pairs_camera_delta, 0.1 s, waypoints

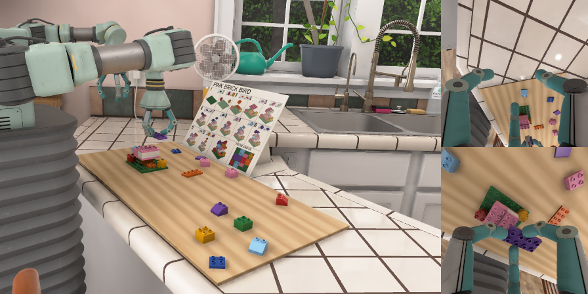R -214 -38 1230, -4 97 26, 67 22 -71, 31, tips 0 -21 131, 21 10 133, -23 11 132. L -415 -201 1481, -5 96 28, 58 -20 79, 80, tips 0 48 146, 42 -23 146, -42 -24 146. Base. Camera 442, 5 -96 -28

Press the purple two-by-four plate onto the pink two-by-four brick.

R: position x=-60 y=+5 z=+54 rotation rx=-0.4 ry=+5.1 rz=+1.2 grip=-15 thumb thumb_x=+0 thumb_y=+0 thumb_z=+1 index index_x=-14 index_y=-2 index_z=-7 middle middle_x=+14 middle_y=-2 middle_z=-7 | L: position x=+0 y=+0 z=+0 rotation rx=+0.1 ry=+0.1 rz=+0.1 grip=-1 thumb thumb_x=+0 thumb_y=+0 thumb_z=+0 index index_x=+0 index_y=+0 index_z=+0 middle middle_x=+0 middle_y=+0 middle_z=+0 | base forward=+1 left=+0 turn_left=+0.1
